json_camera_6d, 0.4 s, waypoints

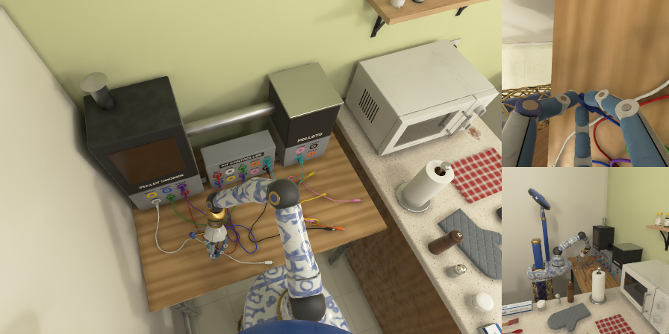R -147 352 1275, -7 89 45, 15 -43 89, 11, tips 0 -18 146, 11 1 147, -11 1 147. Base. Camera 1335, -1 -49 -87
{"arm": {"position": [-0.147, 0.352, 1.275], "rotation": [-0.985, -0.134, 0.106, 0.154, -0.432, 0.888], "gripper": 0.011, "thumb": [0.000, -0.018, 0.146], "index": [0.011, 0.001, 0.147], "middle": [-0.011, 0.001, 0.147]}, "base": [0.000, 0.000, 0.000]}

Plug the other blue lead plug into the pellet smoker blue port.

{"arm": {"position": [-0.193, 0.364, 1.274], "rotation": [-0.810, -0.489, 0.323, 0.522, -0.353, 0.777], "gripper": 0.000, "thumb": [0.000, -0.019, 0.146], "index": [-0.006, -0.001, 0.139], "middle": [0.005, -0.001, 0.140]}, "base": [0.000, 0.000, 0.000]}
